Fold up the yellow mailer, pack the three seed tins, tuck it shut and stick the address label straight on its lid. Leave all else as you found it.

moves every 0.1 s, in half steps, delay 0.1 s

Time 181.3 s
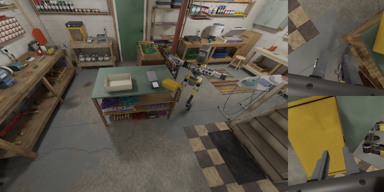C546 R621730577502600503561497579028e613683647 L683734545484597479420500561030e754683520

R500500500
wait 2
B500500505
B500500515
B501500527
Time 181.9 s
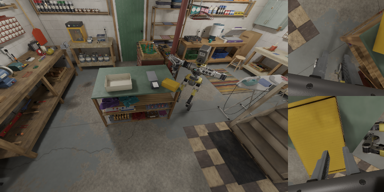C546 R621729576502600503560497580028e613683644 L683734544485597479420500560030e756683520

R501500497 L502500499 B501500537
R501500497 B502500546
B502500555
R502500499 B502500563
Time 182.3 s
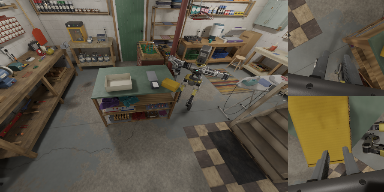C546 R628729562502600503550496586028e612683627 L694734539487597477413500550030e769683523

L502500499 B502500569
B502500574
L500500500500498500500 B502500578
B502500580
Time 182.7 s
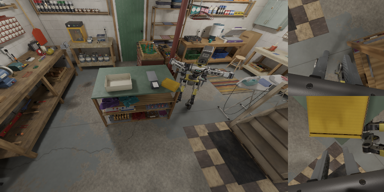C546 R644729541501600503531496595028e615683600 L713734531492597475405500531030e791683533

L501500502 B503501581
B503501580
R502500499 B502500577
L500500500 B502500573
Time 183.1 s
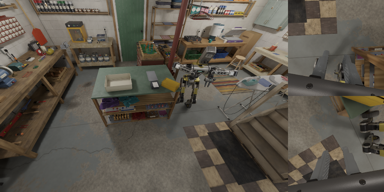C546 R668729521500600504507496600028e624683572 L737734529498597474400500506030e812683549

B502500567
B502500561
B501500553
R498500501 B501500544
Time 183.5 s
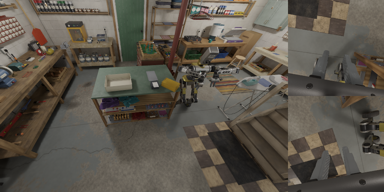C546 R687729511500600504490496599028e634683556 L754734530503597474401500489030e822683561

L497500499 B501500534
R497500499 B501500523
B501500512
R496500501500502500500 L498500501500502500500 B503500504
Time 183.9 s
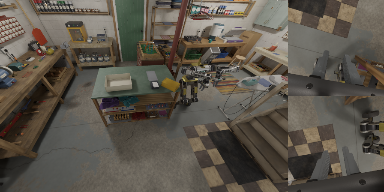C546 R700729506499600504479496598028e642683545 L764734533506597475403500478030e829683571

B509500502
R500500500 B520500504
B531500507
L502502496 B541500509
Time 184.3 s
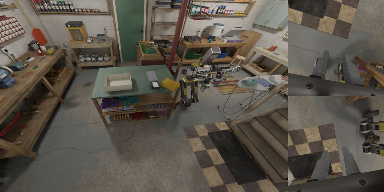C546 R702728501499600503479497598028e645683537 L766734528506596474403500478030e831683564

B549501511
B556501512
B562501514
B566501515
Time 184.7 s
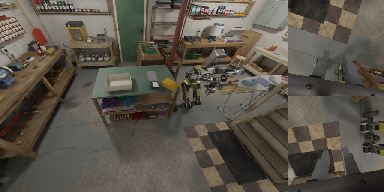C546 R710728482499600503476497597028e651683519 L773734511507597475403500475030e837683551

B568501515
B569501515
B567501514
B564500514
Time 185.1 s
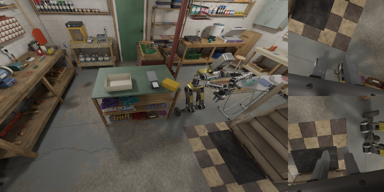C546 R726729449499600504471496596028e666683479 L787734481508597475405500470030e850683522

B559500513
B553501512
B546501510
B537500508
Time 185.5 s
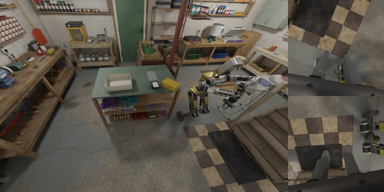C546 R739729425499600504468496594028e677683454 L799734459509597476406500466030e860683503

B527500506
L498498501 B516500504
hold
B501500497
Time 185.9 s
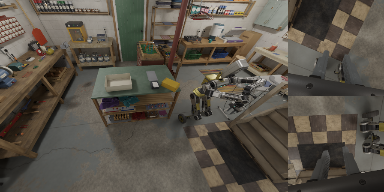C546 R744729415499600504466496594028e681683446 L804734450509597476406500465030e863683497

B501500492
B503500487
B504500483
B505500478
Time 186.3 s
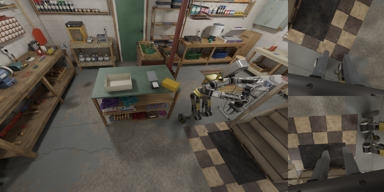C546 R742729415499600504468496595028e679683447 L802734449509597475406500467030e862683495

R497500499 B506500473
B507500468
B508500463
B509499458
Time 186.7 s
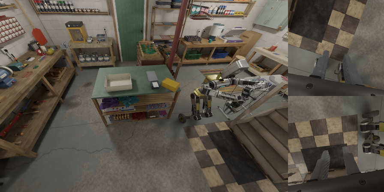C546 R731729415499600504477496597028e671683453 L795734443506597475403500476030e858683481

L497500499 B510499454
B511500450
B511500446
B512499443
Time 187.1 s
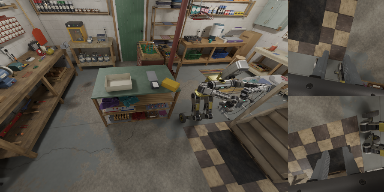C546 R715729415500600504491496600028e661683463 L782734435503597474401500490030e849683462

R498500501 B513499439
B514499435
B514499431
B515499429
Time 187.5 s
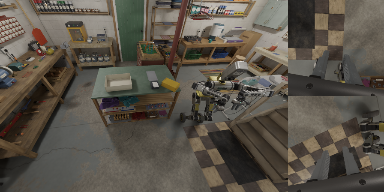C546 R695729420501600504509496599028e649683478 L764734427498597474400500508030e835683441

B516499426
B516499423
B516499420
B517499419
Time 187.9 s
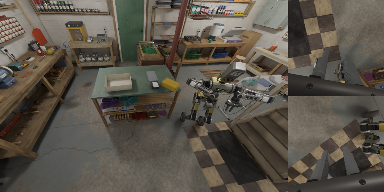C546 R675729429501600503529496596028e642683492 L744734422493597475404500527030e819683425

B518499417
B518499416
B518498414
B518498413
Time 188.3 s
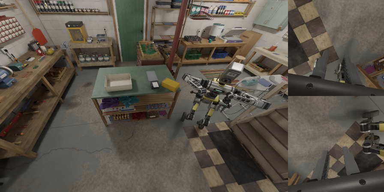C546 R650729449502600503554496584028e636683521 L714734423486597478415500553030e783683403

R498500501 B519498412
B519499412
B518499412
B518499412
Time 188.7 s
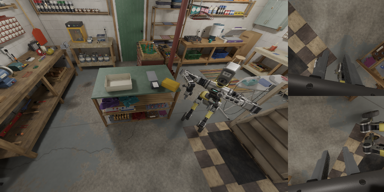C546 R632729473503600502574496567028e637683546 L688734431481597482432500573030e749683393

B518498413
B519498413
B518498414
B518499415
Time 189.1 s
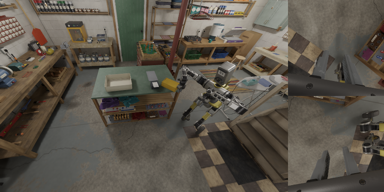C546 R621729500503600501589496546028e645683570 L664734445477597488453500588030e713683393

B517499417
L500500500 B517499419
B517499422
B516499424
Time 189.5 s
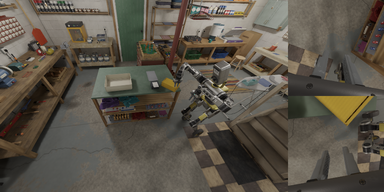C546 R618729528504600501597496523028e658683589 L646734464475597494476500597030e682683401

B515499426
B515499429
B515499432
B514499436
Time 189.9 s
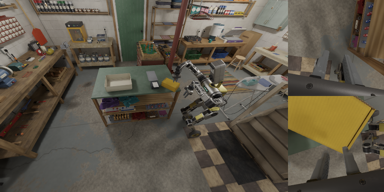C546 R621729552504600500600496501028e673683603 L635734484474597499498500600030e656683415

B513499439
R502500499 B512499443
B511500447
R499500498 B510500451
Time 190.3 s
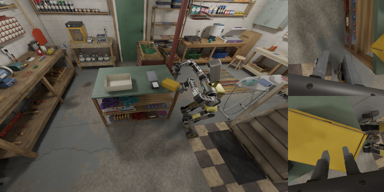C546 R627729571504600499598496483028e687683612 L628734502474597504516500599030e638683429

B509500455
B508499459
B508499464
B507500469
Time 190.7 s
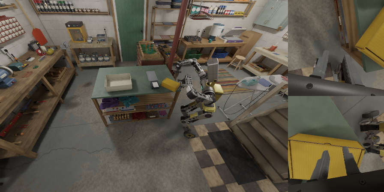C546 R633729583503600499596496472028e695683616 L626734514475597507527500596030e629683439

L499500498 B506500474
R499500498 B504500478
B503500483
R499500498 B502500488
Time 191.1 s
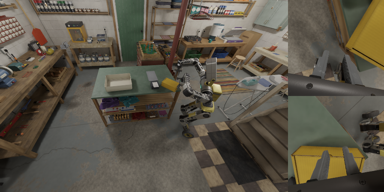C546 R638729592503600498593496463028e704683619 L625734523476597509536500593030e621683449

L501500497 B502500494
hold
hold
hold
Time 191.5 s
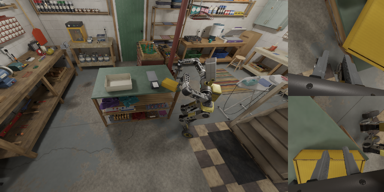C546 R639729593503600498592496462028e704683619 L625734525476597510537500593030e620683450

hold
hold
L478500500511496498500
L453500502523492495500
L427500502534486490500
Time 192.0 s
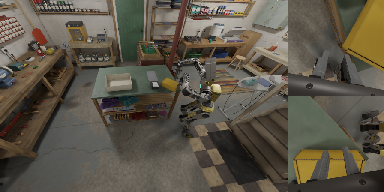C546 R639729593503600498592496462028e704683619 L622734525477596514535495593030e619686445

L410498504545484488500
L398496504549482487500
L392494503551482486500
L392494503551480486500
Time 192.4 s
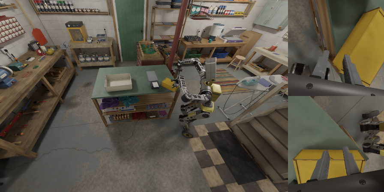C546 R639729593503600498592496462028e704683619 L606733526482591538524467591030e618695434

L392492503552480488500e506550458
L392490503552480488500e505546471
L393490500552480488500e502548482
L395492499549482487500e500552493
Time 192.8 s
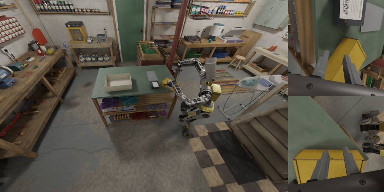C546 R639729593503600498592496462028e704683619 L580731527483570570504430571030e619709424

L399492499547482488500e498550504
L419492500538486492500
L442494499527490494500
L471496500514494496500
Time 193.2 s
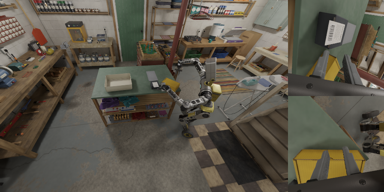C546 R639729593503600498592496462028e704683619 L560730527479547586491412546030e618718426

L491500501
hold
hold
L500516507509500503500
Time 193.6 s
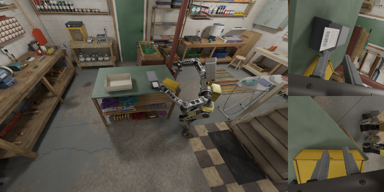C546 R639729593503600498592496462028e704683619 L558730527478544587489410543030e618718427

L497536514522500507500
L495556518532500508500
L493560522534500509500
L491558527533498510500
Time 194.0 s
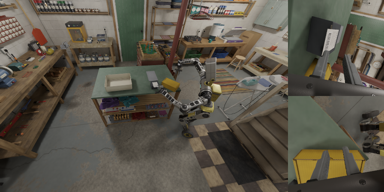C546 R639729593503600498592496462028e704683619 L557740531476525594494403524030e620733427

L490550533529498508500
L490534535517498504500
L489516538507500503500
L491502537
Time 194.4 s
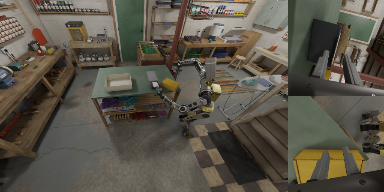C546 R639729593503600499592496462028e704683619 L555747538475510596497401510030e622745437

L492502532500500500500
L495502518
hold
L500500500
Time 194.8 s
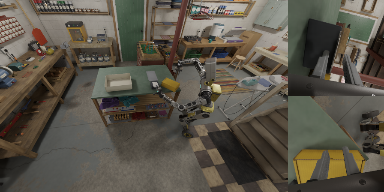C546 R639729593503600499592496462028e704683619 L554747542475510596497401510030e621745441

hold
L500500500500500500470
hold
hold
hold
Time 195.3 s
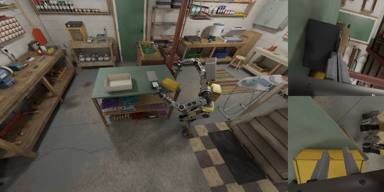C546 R639729593503600498592496462028e704683619 L554747542475510596498401510000e621745441

hold
hold
L500500500
L501490494
L503476486
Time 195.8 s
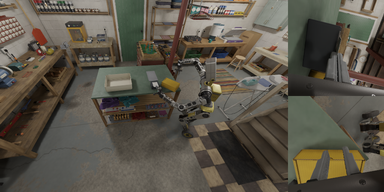C546 R639729593503600498592496462028e704683619 L554747542475510596498401510000e621744441

L506458477
L506448477
L506438480
L507434481
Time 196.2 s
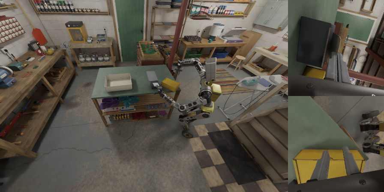C546 R639729593503600498592496462028e704683619 L555738538475510596497401510000e620739434

L505444485
L503462491e494472487
L502482496
L501492497
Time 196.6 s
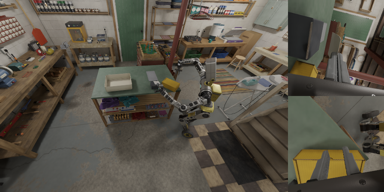C546 R639729593503600498592496462028e704683619 L556728535475510596497401510000e619734431

hold
hold
R488492489500512500500 L517500508497494499500
R480486480499524498500 L536500515496488498500
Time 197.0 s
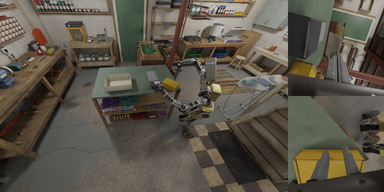C546 R639729593503600498592496462028e704683619 L556727535475510596497401510000e619733431

R481486479499524498500 L535498513497488499500
R487492487499516498500 L523500509499492498500
R489494490500512500500 L516500506499496498500
R490494492500510500500 L515500505497496499500
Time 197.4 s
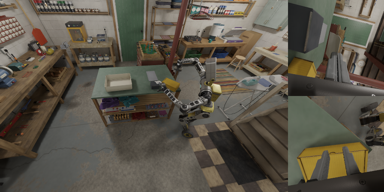C546 R635726589504600497585495448028e700680616 L562727538467513594495401512000e619725425

R492494491500510500500 L516500506497494499500
R492494491499510498500 L520500513
R490494492499512498500 L524500518
R489494490500512500500 L518500510499496498500
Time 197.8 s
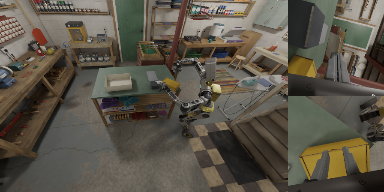C546 R633725587505600497581494441028e697679614 L566727540465514592494401513000e618715425

R491494489500510500500 L516498502
R492494491500510500500 L516498499499494498500
R489494490500512500500 L517504504499494498500
R483490485499522498500 L527500509497488499500
